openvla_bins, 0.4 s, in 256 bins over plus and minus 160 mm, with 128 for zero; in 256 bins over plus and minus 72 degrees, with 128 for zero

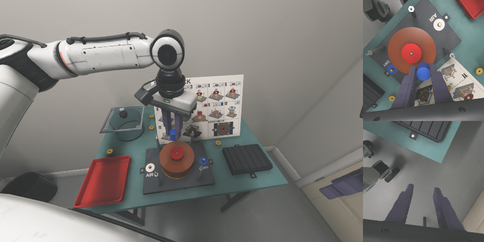R 386 168 304, 0 71 71, 92 -27 27, 42. L -28 43 422, -1 71 70, -89 -33 32, 26. Base. Head 15 45. Camera 1365, 0 -71 -71

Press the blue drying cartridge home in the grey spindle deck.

128 128 128 128 128 128 84 193 148 131 128 141 141 0 128 128 128 128 128
